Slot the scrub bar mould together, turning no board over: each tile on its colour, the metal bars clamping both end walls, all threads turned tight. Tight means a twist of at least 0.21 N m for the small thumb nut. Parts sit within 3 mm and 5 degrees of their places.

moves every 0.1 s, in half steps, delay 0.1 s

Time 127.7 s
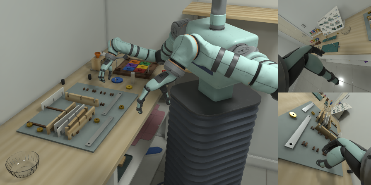C528 R454685628501600500439501421031t513518604i518561605m504562605e533662663 L515615445500600500591500543081t513510603i518411604m503410605e605590434

R444496410499478502500
R446498412499480502500
R445498413499480502500e425494433
R446496414499480502500e429492426
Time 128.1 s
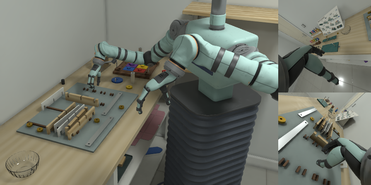C528 R441685608501600500453500412031t513518604i518561605m504562605e516661651 L515615445500600500590500543081t513510603i518411604m503410605e605590434

R449496420499480502500
R460498439500484503500
R475500458500490503500
R491498480
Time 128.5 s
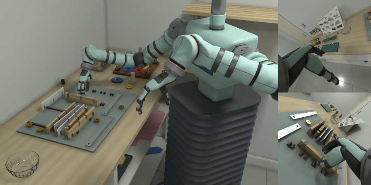C528 R432685594500600500464501407031t513518604i518561605m504562605e505657639 L515615445500600500591500543081t513510603i518411604m503410605e605590434

hold
R502498501
hold
R502498501
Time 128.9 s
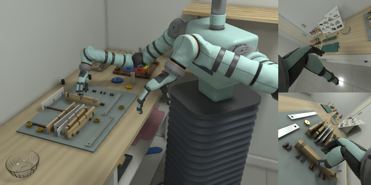C528 R432685593500600500464500407031t513518604i518561605m504562605e504657639 L515615445500600500591500543081t513510603i518411604m503410605e605590434

hold
hold
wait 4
R503498503
hold
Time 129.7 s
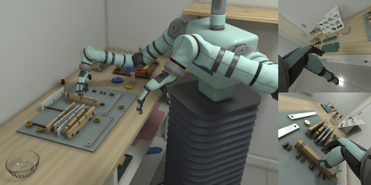C528 R432685593500600500464500407031t513518604i518561605m504562605e505657639 L515615445500600500591500543081t513510603i518411604m503410605e605590434

R502496501
hold
hold
R502512501t500502500i500499500
R502528501t501506499i500496499m500498499
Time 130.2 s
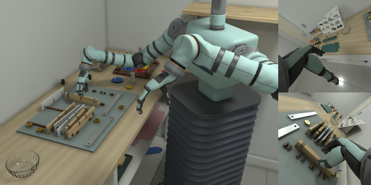C528 R432686593500600500464500407031t513518604i518561605m504562605e505658639 L515615445500600500591500543081t513510603i518411604m503410605e605590434

R502534501t500502500i500499500m500499500
R502532501t500505499i500496499m500498500
R503524500t500497501i500501501m500500501
R503516500
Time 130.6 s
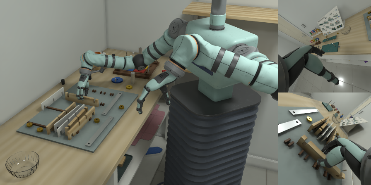C528 R432693594500600500464500407024t513522604i518558605m504560605e506660637 L515615445500600500591500543081t513510603i518411604m503410605e605590434

R502508501
R502500501
hold
hold
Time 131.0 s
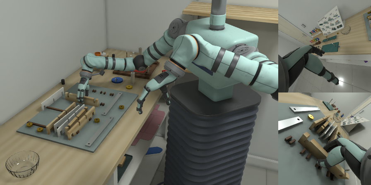C528 R432695593500600500464500407029t513519605i518560606m504560605e507660637 L515615445500600500591500543081t513510603i518411604m503410605e605590434

Rt500504500i500495500m500497500
Rt500506500i500493500m500495500
Rt500506500i500493500m500494500
Rt500505500i500493500m500494500
Rt500505500i500493500m500494500
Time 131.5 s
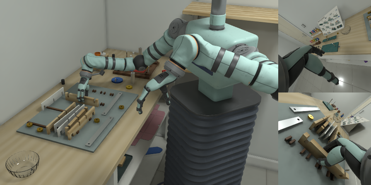C528 R432695593500600500464500407019t513523605i518554606m504556606e507660637 L515615445500600500591500543081t513510603i518411604m503410605e605590434

Rt500505500i500493500m500494500
Rt500501499i500497499m500494499
Rm500494500
Rt500507498i500494498m500499499
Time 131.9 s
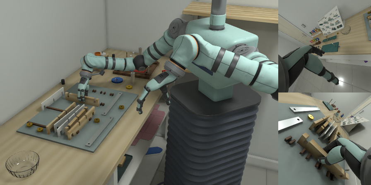C528 R432695593500600500464500407011t513525605i518549606m504549606e507660637 L515615445500600500591500543081t513510603i518411604m503410605e605590434

Rt501514497i500491498m500499499
Rt501520494i499488496m500497497
Ri499487495m500495497
hold
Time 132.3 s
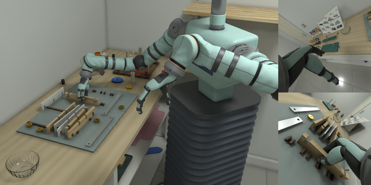C528 R432695593500600500464500407009t513527605i518548606m504549605e507660637 L515615445500600500591500543081t513510603i518411604m503410605e605590434

Rt502517494m500495498
hold
hold
R502480501
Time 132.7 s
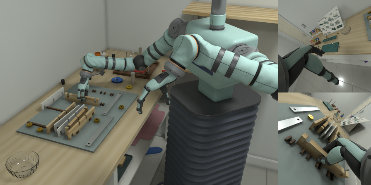C528 R432695593500600500464500407009t513527605i519548606m503549605e507660637 L515615445500600500591500543081t513510603i518411604m503410605e605590434

R502460501
R503434500
R505414504e483478512
R509408518498510499500
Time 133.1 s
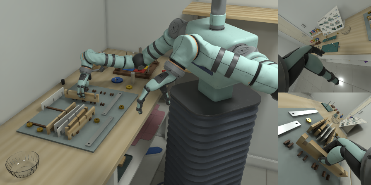C528 R432685593500600500464500407009t512527605i519548606m503549605e504657640 L515615445500600500591500543081t513510603i518411604m503410605e605590434

R517410532498520499500
R526434547500528500500
R530462558500534500500
R532480562498536499500e542508547
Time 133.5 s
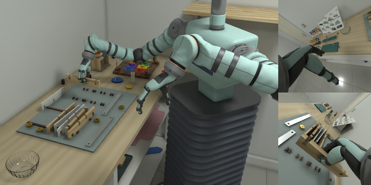C528 R436669601500600500448500414009t512527605i519547606m503549605e508654651 L515615445500600500591500542081t513510603i518411604m503410605e605590434

R532490562500536500500t503518494i498487495
R530496561500536500500
R531498559500536500500
R533498561501536498500
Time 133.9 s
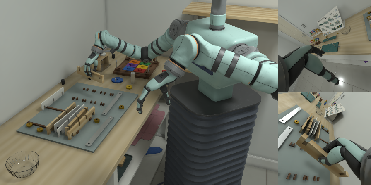C528 R442667615499600499427499432009t513527605i519548606m503549605e519656661 L515615445500600500591500543081t513510603i518411604m503410605e605590434

R532498562501536498500e546506530
R530496561500536500500e546508522
R531498559500538500500e546506522
R531498559501538498500e545504524
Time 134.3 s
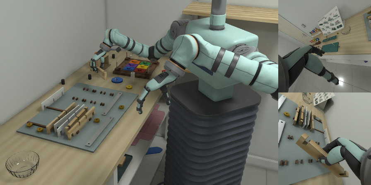C528 R449667629499600499410499456009t513527605i519548606m503549605e530657667 L515614445500600500591500543081t513510603i518411604m503410605e605590434

R531498559501536498500e543502520
R531496559500536500500e543502517
R531496559500536500500e543502514
R533498561501536498500
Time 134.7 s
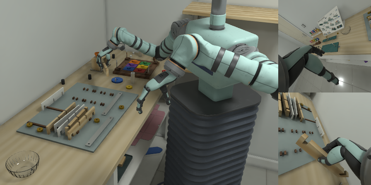C528 R456667642500600499401499483009t513527605i519548606m503549605e540658671 L515615445500600500591500543081t513510603i518411604m503410605e605590434

R531498559501536498500t504518494
R531498559502536501500
R532498562502536501500
R531496559500538500500
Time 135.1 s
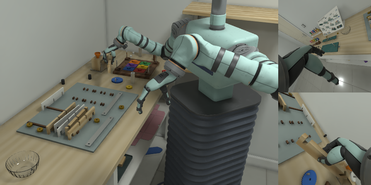C528 R463667656499600500401499511009t513527605i519548606m503549605e550658674 L515615445500600500591500543081t513510603i518411604m503410605e605590434

R531496559501538498500e527502502
R530498561501536498500
R530498561501536498500
R531496559500536500500
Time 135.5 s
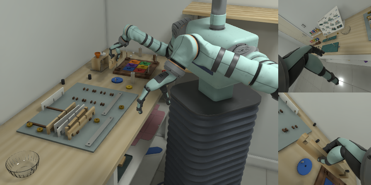C528 R469667669500600499408500538009t513527605i519548606m503549605e556658674 L515615445500600500591500543081t513510603i518411604m503410605e605590434

R533498561500538500500
R533498561501538498500
R531496559503536500500
R531496559502536501500
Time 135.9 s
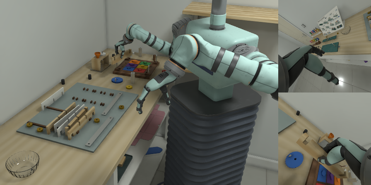C528 R475667681500600499420500560009t513527605i519548606m503549605e560657675 L515615445500600500591500543081t513510603i518411604m503410605e605590434

R533496561500536500500
R533498561501536498500
R531498559501538498500
R531496559500538500500
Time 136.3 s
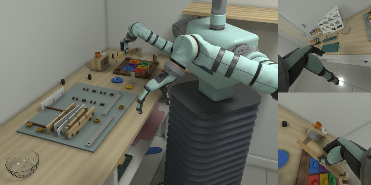C528 R483667696500600500443500582009t513527605i519548606m503549605e563657675 L515615445500600500591500543081t513510603i518411604m503410605e605590434

R531496559502536501500
R531498559503536500500
R530496561501536498500
R530496561500536500500
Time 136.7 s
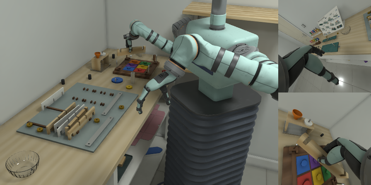C528 R489668710500600500469500595009t513527605i519548606m503549605e562657676 L515615445500600500591500543081t513510603i518411604m503410605e605590434

R531496559500538500500
R531496559501538498500
R531498559503536500500
R531500559503536500500i498486494
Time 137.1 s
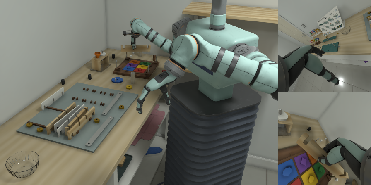C528 R496668723500600499497501600009t514527605i519548606m503549605e560656676 L515615445500600500591500543081t513510603i518411604m503410605e605590434

R531506559500536500500
R530524558500536500500
R527542553503532500500
R517558532503520500500
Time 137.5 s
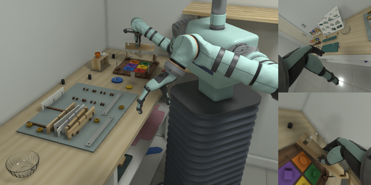C528 R502671735500600499521501598009t513527605i519547606m503549605e557654678 L515615445500600500591500543081t513510603i518411604m503410605e605590434

R508564512
R504552501
R501532498
R501512498
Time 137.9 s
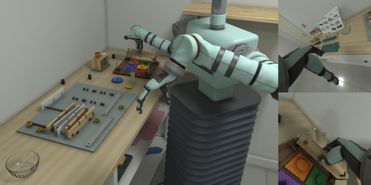C528 R504685740500600500530500595009t513527605i518547606m503549605e559655677 L515615445500600500591500543081t513510603i518411604m503410605e605590434

R501500498e505496504
hold
hold
hold
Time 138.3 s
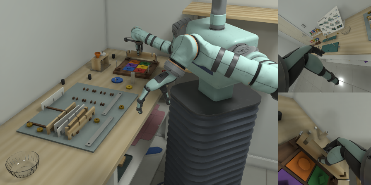C528 R504686740500600500530500595009t513527605i518547606m503549605e560655677 L515615445500600500591500543081t513510603i518411604m503410605e605590434

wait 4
R501496498
hold
R501496498
hold
hold
R503496500500502500500
R503496500501504498500
R504498501503504497500
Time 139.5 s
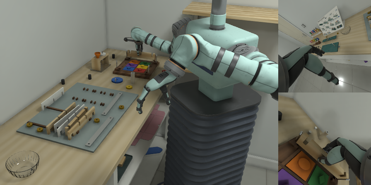C528 R504686739500600500531500595009t513527605i518547606m503549605e559655677 L515615445500600500591500543081t513510603i518411604m503410605e605590434

R504502501503504497500
R503506500503504497500
R503506500
R503506500
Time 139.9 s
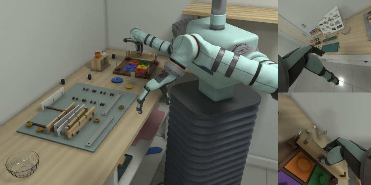C528 R505687740503600502534497594009t513527605i518547606m503549605e558656677 L515615445500600500591500543081t513510603i518411604m503410605e605590434

R503508500
R503508500
R503508500
R501506498
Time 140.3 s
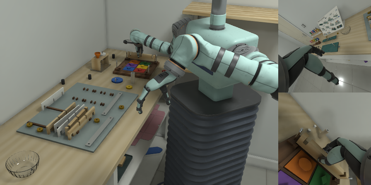C528 R505690740503600502534497594009t513527605i518547606m503549605e559656676 L515615445500600500591500543081t513510603i518411604m503410605e605590434

R501502498
hold
hold
hold
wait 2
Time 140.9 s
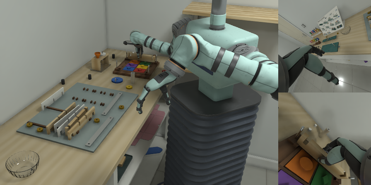C528 R505691740503600502534497594009t513527605i518547606m503549605e559656676 L515615445500600500591500543081t513510603i518411604m503410605e605590434

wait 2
R503498503
R503500503
R503502500
R503502500
hold
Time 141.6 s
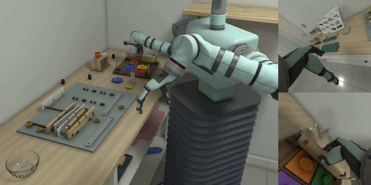C528 R505692740503600502534497594009t513527605i518547606m503549605e559656676 L515615445500600500591500543081t513510603i518411604m503410605e605590434

R501498498
hold
R501498498
R501498498t502518494m501495498
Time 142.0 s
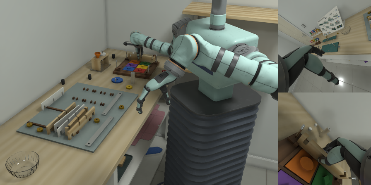C528 R505692740503600502534497594009t513527605i518547606m503549605e559656676 L515615445500600500591500543081t513510603i518411604m503410605e605590434

R501498498
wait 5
R503498500t501509498i499493498m500498499
Rt501500500i500499500m500499500
Rt500499500i500501500m500501500
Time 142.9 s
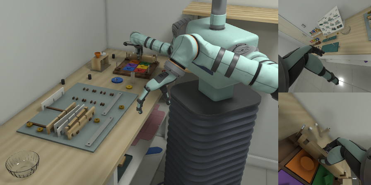C528 R505692740503600502534497594011t513525605i519548607m504549606e559656676 L515615445500600500591500543081t513510603i518411604m503410605e605590434

Rt500499500i500502500m500502500
Rt500498500m500503500
Rt500498500i500503500m500503500
Rt500494499i500509499m500506500
Rt500497499i499508499
